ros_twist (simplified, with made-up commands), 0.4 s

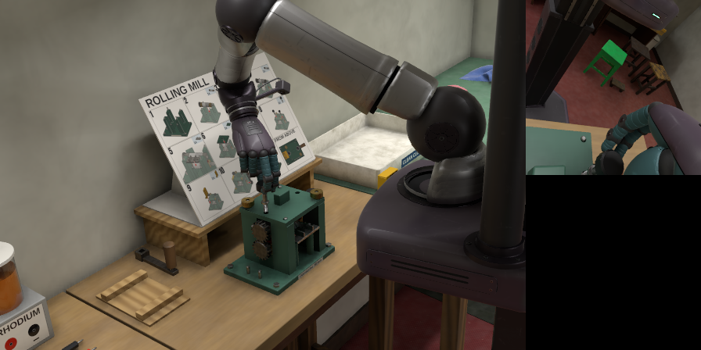R 453 -103 207, -2 3 -100, -78 63 4, 24, tips 15 28 124, 25 65 125, 6 67 126, -10 42 56, -22 42 51. Camera -195 950 798, 48 -77 -42, -86 -50 -6

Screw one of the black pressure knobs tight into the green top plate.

twist: {linear: {x: 0.001, y: -0.001, z: -0.013}, angular: {x: 0.00, y: 0.00, z: 0.00}}
gripper: {position: 0.009}
thumb: {thumb_x: 0.000, thumb_y: 0.000, thumb_z: 0.000}
index: {index_x: 0.000, index_y: 0.000, index_z: 0.000}
middle: {middle_x: 0.000, middle_y: 0.000, middle_z: 0.000}
ring: {ring_x: 0.000, ring_y: 0.000, ring_z: 0.000}
little: {little_x: 0.000, little_y: 0.000, little_z: 0.000}
